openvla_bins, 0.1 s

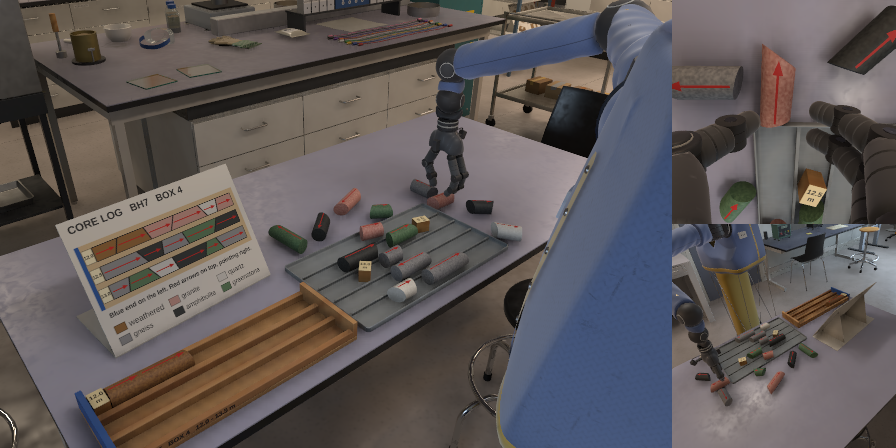R 319 -118 1720, 1 87 50, 62 39 -68, 47, tips 0 -35 176, 15 34 178, -15 35 178. Base. Camera 857, 0 -86 -51

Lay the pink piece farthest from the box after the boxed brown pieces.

128 128 129 128 128 128 80 128 128 128 128 128 128 128 128 128 128 128 128
